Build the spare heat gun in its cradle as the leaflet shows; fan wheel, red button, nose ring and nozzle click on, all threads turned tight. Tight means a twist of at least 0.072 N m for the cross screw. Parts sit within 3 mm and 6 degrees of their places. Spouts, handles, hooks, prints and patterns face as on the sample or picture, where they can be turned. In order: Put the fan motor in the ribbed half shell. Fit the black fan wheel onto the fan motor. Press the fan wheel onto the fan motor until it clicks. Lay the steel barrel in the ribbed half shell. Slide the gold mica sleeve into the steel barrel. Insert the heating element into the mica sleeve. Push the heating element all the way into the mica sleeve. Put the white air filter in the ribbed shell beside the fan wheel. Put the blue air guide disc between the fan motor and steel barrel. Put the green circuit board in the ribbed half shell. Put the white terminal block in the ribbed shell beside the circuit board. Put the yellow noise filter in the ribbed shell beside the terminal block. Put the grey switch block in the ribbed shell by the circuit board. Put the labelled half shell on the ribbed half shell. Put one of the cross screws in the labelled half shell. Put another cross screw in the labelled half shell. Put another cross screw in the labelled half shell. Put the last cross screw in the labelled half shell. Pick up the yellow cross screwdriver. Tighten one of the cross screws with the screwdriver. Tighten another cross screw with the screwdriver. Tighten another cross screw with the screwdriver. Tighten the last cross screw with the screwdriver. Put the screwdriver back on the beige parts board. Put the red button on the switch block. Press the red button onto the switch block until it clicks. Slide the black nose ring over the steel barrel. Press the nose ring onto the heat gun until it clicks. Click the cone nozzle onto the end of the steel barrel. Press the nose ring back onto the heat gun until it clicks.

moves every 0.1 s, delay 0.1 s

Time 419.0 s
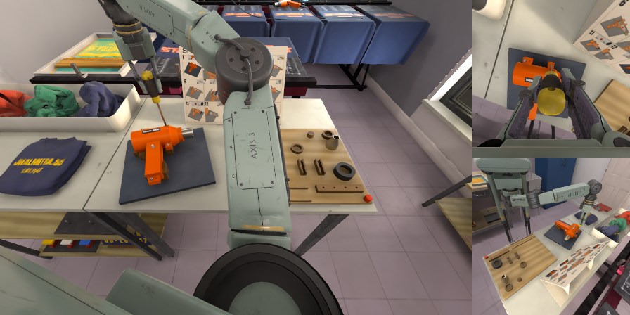C550 R433576387497600506590500544030e504541330 E520550

R499500498500443500500
R500500499500441500500
R500500499500443500500
R500500498500443500500
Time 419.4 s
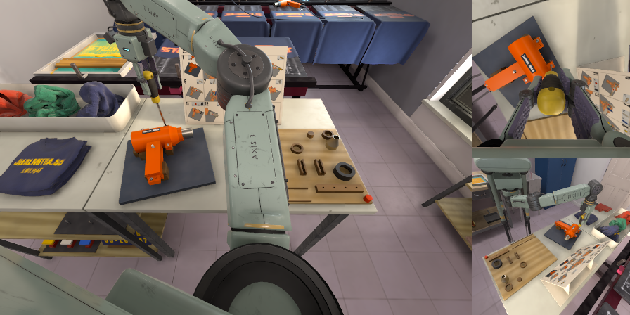C550 R433576386493600501514500599030e503544331 E520550

R501500498501443500500
R501500499501442500500
R501500499500442500500
R501500499500444499500
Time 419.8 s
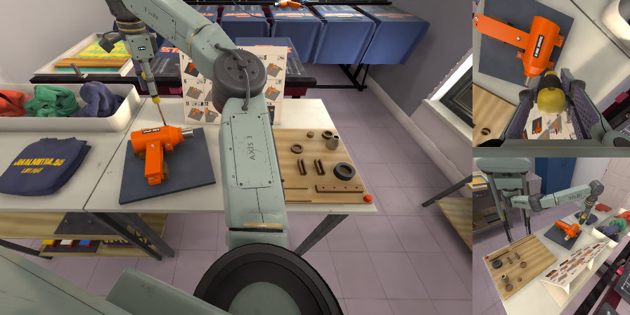C550 R433576386494600496433499575030e501546332 E520550

R502500499501444499500
R502500499500454500500
R502501500500468500500
R501502500500482500500
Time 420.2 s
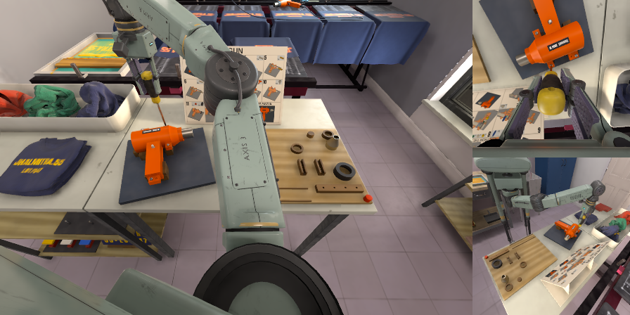C550 R434576385499600494400499506030e497547332 E520550

R500503500
R500504500
R500505500
R500505500
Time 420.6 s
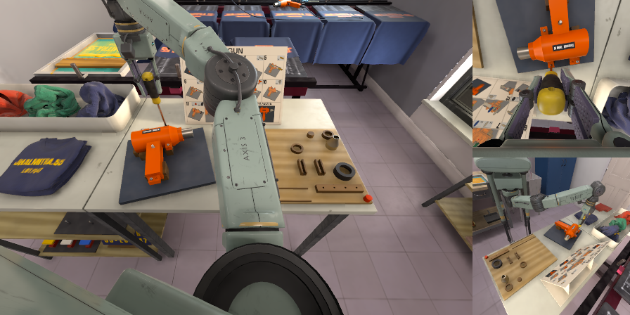C550 R434577385500600494400499490030e497548332 E520550

hold
hold
R499505501499504500500
R499504501499509500500
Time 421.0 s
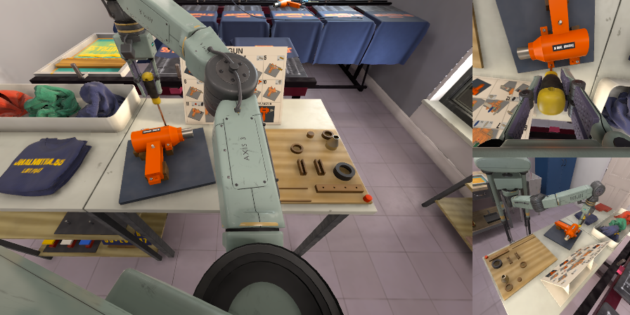C550 R434577385499600494400499491030e497548332 E520550

R499504500500518500500
R499504500500527500500
R498504501499541500500
R498504501499552500500
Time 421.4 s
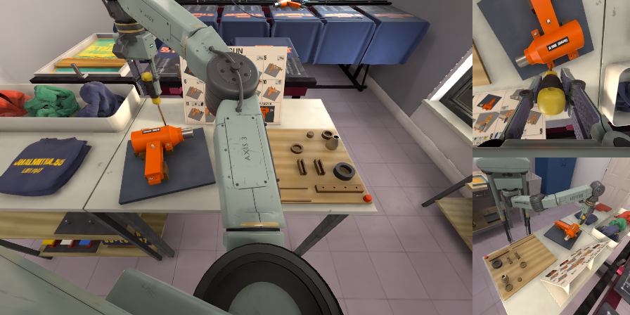C550 R434577385498600495403499522030e498547332 E520550

R498504501500558500500
R499504501500558500500
R499504502500558501500
R499504502500559501500
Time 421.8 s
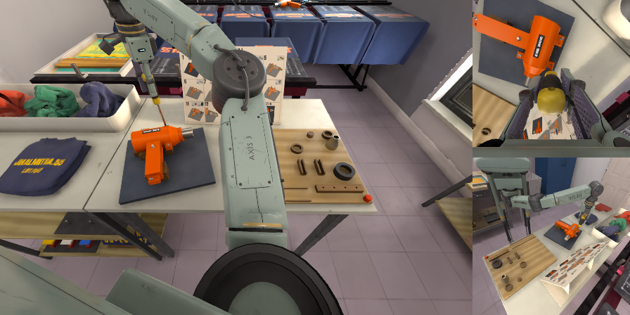C550 R433577386494600498452499588030e501546332 E520550

R499504502500559500500
R500504503499559500500
R500504503499558500500
R500504502500559500500
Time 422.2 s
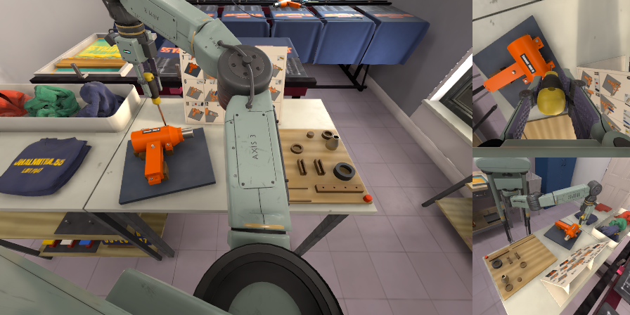C550 R433577387494600502536500593030e504544331 E520550

R500504501500559500500
R501504501500559500500
R501504501500559500500
R501504501500558500500
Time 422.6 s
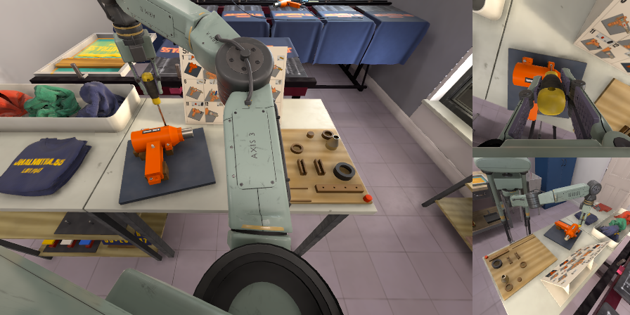C550 R433577387498600506594500533030e504541330 E520550

R501504501500559500500
R501504500500559500500
R501504500500558500500e493500500
R501504500499558500500
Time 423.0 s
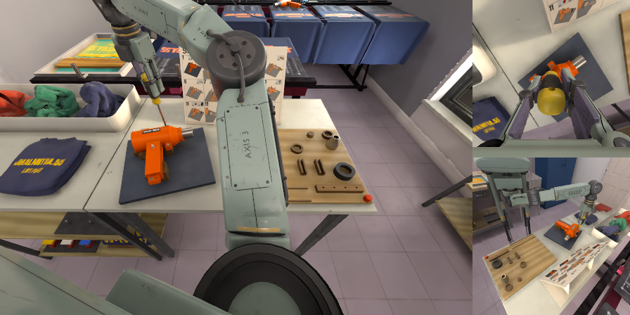C550 R434577387502600506591500459030e501538329 E520550

R501504499499559500500
R501504499500556500500
R500504499500547500500
R500503499499534500500
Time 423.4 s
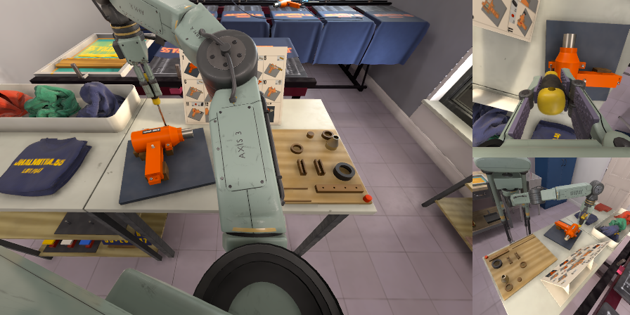C550 R434577386505600501521500402030e498538328 E520550

R500501500
R500498500500499500500
R500497500500484500500
R500496501500473500500
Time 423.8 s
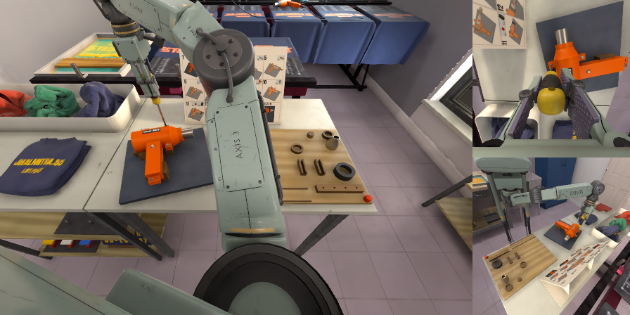C550 R434577386505600500508500400030e497538328 E520550

R499498501500460500500
R499500501500450500500
R499500501500444500500
R499499501500444500500
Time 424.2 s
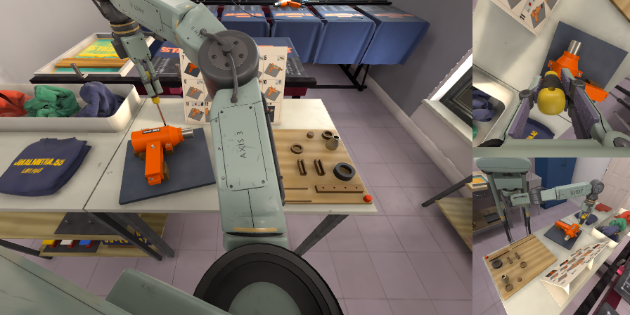C550 R434576387504600504567500425030e498538328 E520550

R498499501501443500500
R499500501501442500500
R499500500500443500500
R498500500500443500500
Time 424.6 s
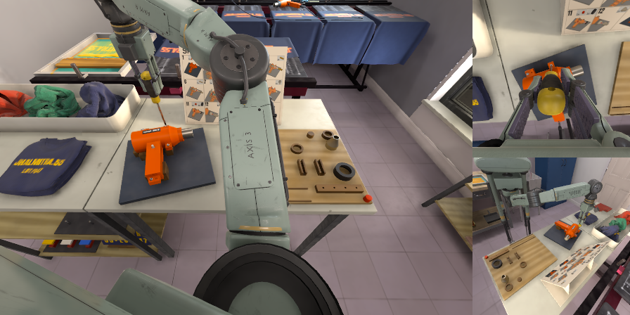C550 R434576387500600507600500502030e502540329 E520550

R498500499500443500500
R499500498500444500500
R499500498500442500500
R499500499500442500500
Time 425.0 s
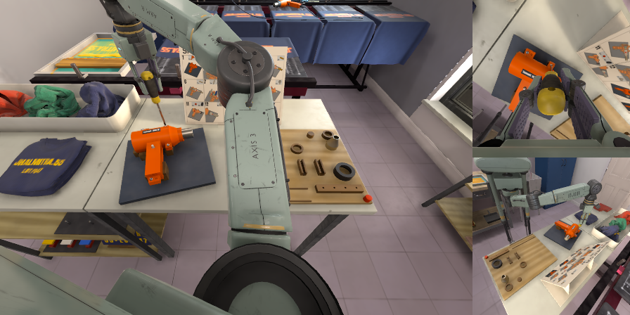C550 R433576386495600504564500577030e504543331 E520550

R499500499500443500500
R500500498500443500500
R501500498500443500500
R501500499500443500500
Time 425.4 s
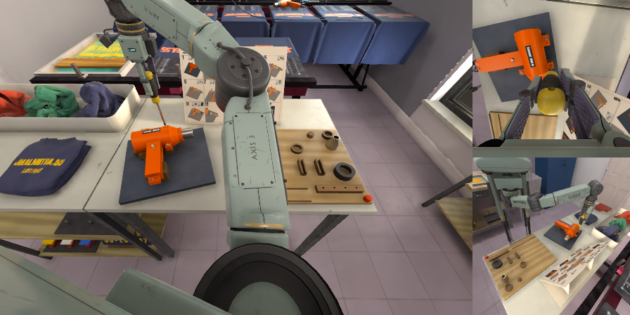C550 R433576386493600499482500598030e503545332 E520550

R501500499501443500500
R500500499501441500500
R501499499501442499500
R502499499500445499500
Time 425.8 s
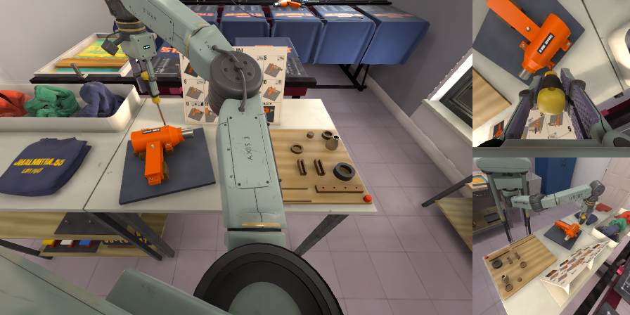C550 R433576385496600495414499551030e499547332 E520550

R502500499500454500500
R502502500500466500500
R501503500500481500500
R500503500
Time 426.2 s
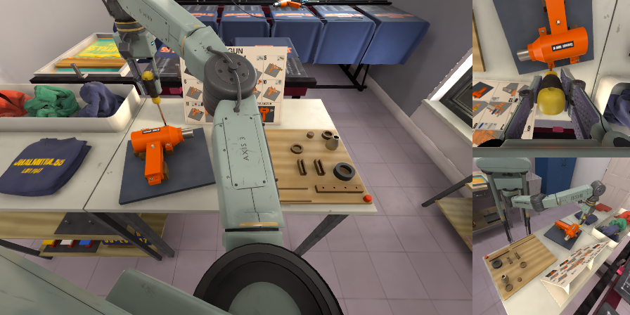C550 R434576385500600494400499492030e497547332 E520550

R500504500
R500505500
hold
hold
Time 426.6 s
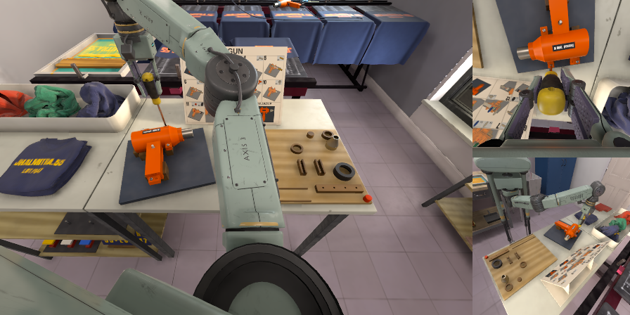C550 R434577385500600494401499490030e497548332 E520550

R499504500499512500500
R499504500499525500500
R498504501499539500500
R498504501499549500500
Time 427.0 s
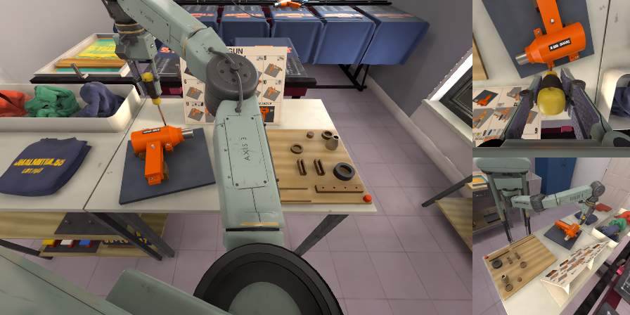C550 R434577385498600494401499515030e498548332 E520550

R498504501500554500500
R499504501500554500500
R499504502500556501500
R499504502500556501500
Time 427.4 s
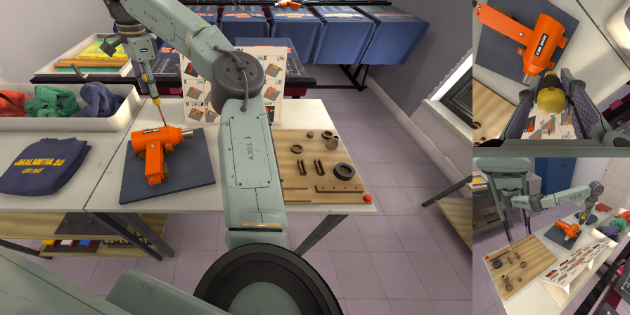C550 R433577386495600497433499574030e501547332 E520550

R499504502500556500500
R499504502499555500500
R500504502499556500500
R500504502500555500500
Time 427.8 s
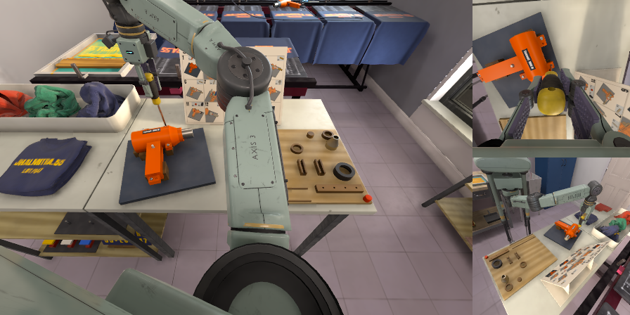C550 R433577386494600502519500598030e503545332 E520550

R500504502500544500500
R500504502500534500500
R500504501500519500500
hold
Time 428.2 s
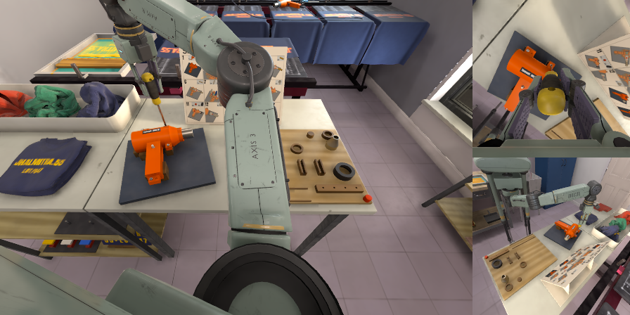C550 R433577387496600505569500572030e504543331 E520550

hold
hold
R500502501500500500500
R500499501500496500500
R500496500500486500500
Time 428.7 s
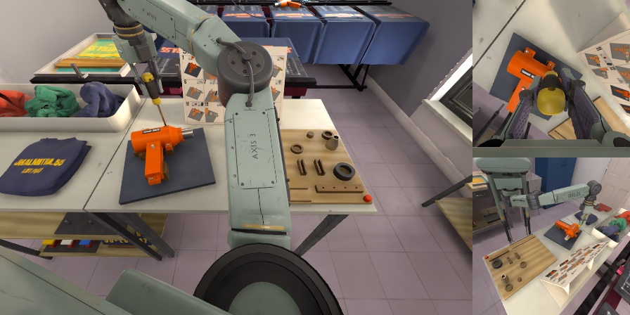C550 R433577387496600505569500572030e504543331 E520550

R499492500500475500500
R498491499500462500500
R495494497500452500500
R489497495500448500500
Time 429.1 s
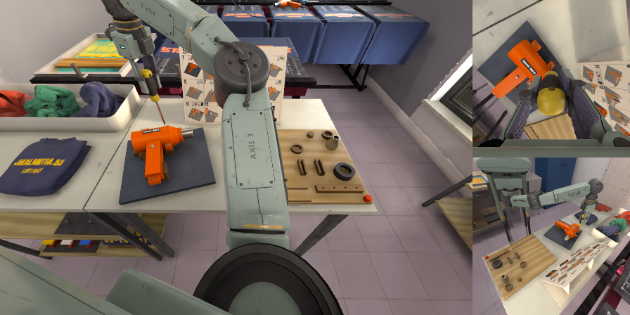C550 R432574386494600502531500595030e502543331 E520550

R483498494500447500500
R478499493500446500500
R476500493500446500500
R476500493501446500500
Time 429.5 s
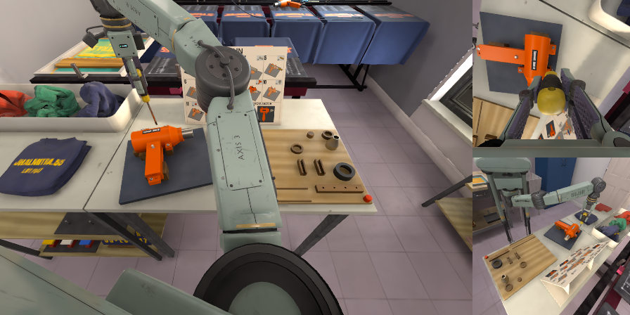C550 R424573384494600497452500588030e494544330 E520550

R478500493501447500500
R481500494500447500500
R484500495500447500500
R490500497500448500500
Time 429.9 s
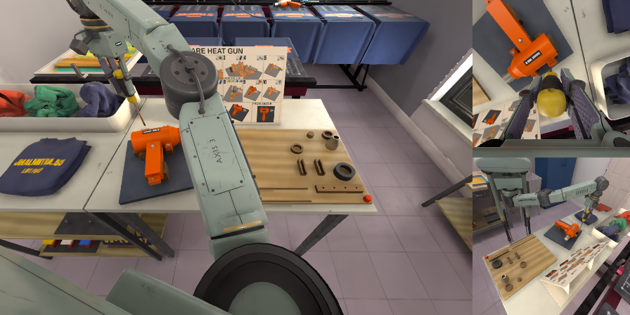C550 R415574381498600494404499526030e480545327 E520550

R496500499501452500500
R500500500501464500500
R501500500500477500500
R500499500500489500500
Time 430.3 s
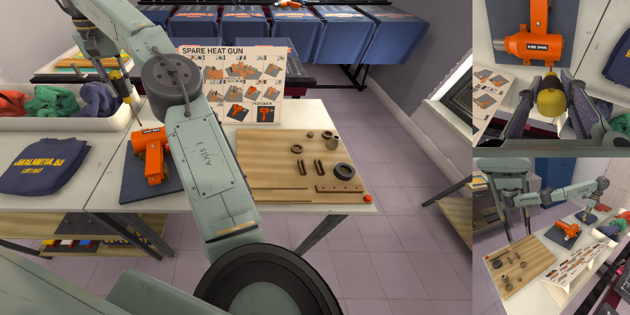C550 R414574380501600494406499465030e474545325 E520550

hold
R500500500
hold
hold
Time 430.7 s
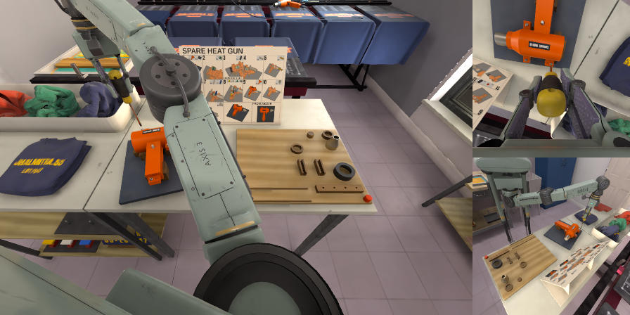C550 R414574380502600495409500460030e473545325 E520550

R500502498
R500504497
R501505498
R501505500
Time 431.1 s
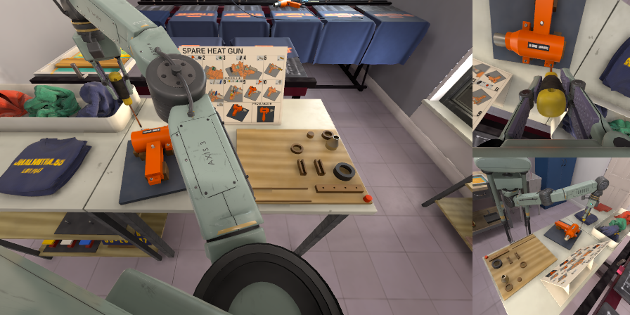C550 R414575380502600495408500460030e475546326 E520550

R500504500
R500503500
R500503500
hold
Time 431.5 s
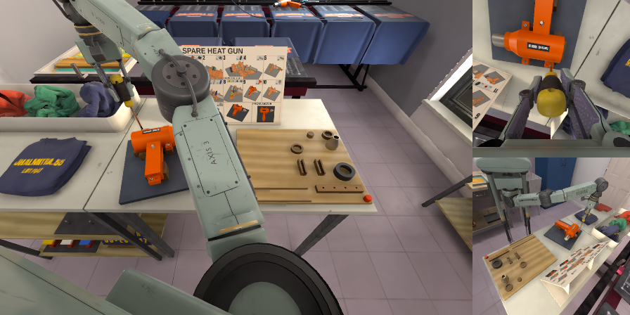C550 R414577379502600495408500460030e477547327 E520550

R500501500
hold
hold
R499502500500512500500
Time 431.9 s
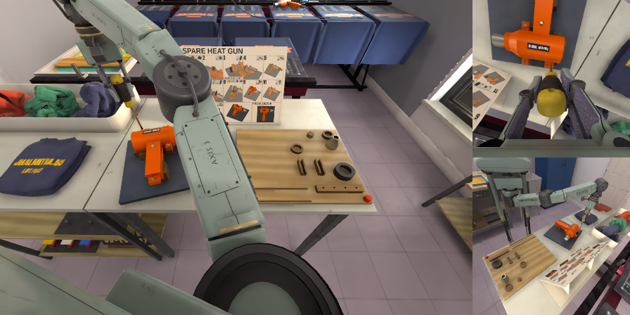C550 R414577379502600495408499460030e477547327 E520550

R499503500500526500500
R498503500500540500500
R498503501500551500500
R498502501500557500500
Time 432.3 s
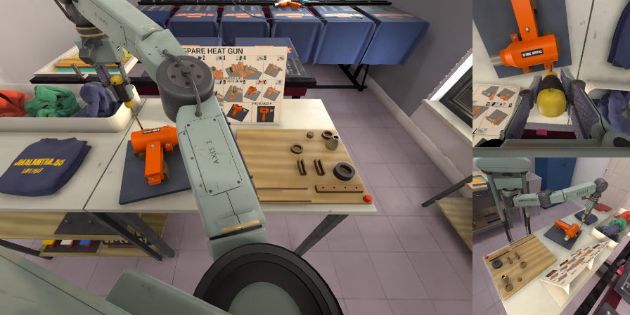C550 R413577379499600494400499504030e478547327 E520550

R498502501500558500500
R498502501500559500500
R499502502500557499500
R500502502500557499500
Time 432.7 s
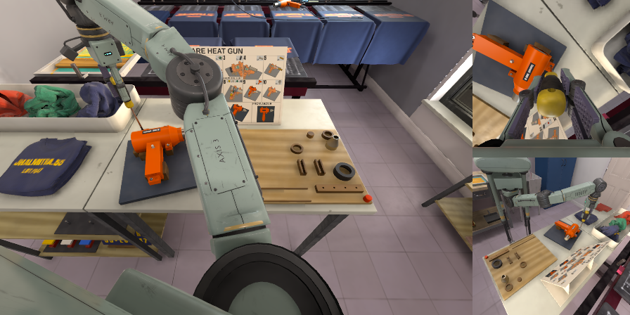C550 R412577380495600497438499579030e482546329 E520550

R500502502500558499500
R501502502500557499500
R501502502499557499500
R501502502499558499500
